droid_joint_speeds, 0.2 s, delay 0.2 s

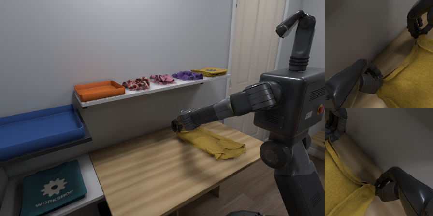R joints 63 12 -94 40 42 -15 44, 677 -82 818, 24 9 -97, 91 32 26, 0, tips 15 42 122, 22 55 125, 4 53 124, -12 51 121, -28 53 110. L joints 59 23 -81 58 38 -35 42, 644 139 834, 12 -2 -99, -97 21 -12, 0, tips 16 -43 122, 21 -56 125, 4 -55 124, -13 -52 122, -27 -55 109. Torso joints 389. Base. Camera -363 877 1493, 80 -48 -35, -53 -85 -5

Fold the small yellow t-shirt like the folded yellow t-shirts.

[0.03, -0.11, -0.17, -0.23, 0.40, 0.13, -0.24, 1.00, 0.000, 0.000, 0.000, 0.000, 0.000, 0.000, 0.000, 0.000, 0.000, 0.000, 0.000, 0.000, 0.000, 0.000, 0.000, -0.02, -0.11, -0.02, -0.34, 0.11, 0.35, -0.21, 1.00, 0.000, 0.000, 0.000, 0.000, 0.000, 0.000, 0.000, 0.000, 0.000, 0.000, 0.000, 0.000, 0.000, 0.000, 0.000, 0.000, 0.000, 0.000, 0.00]
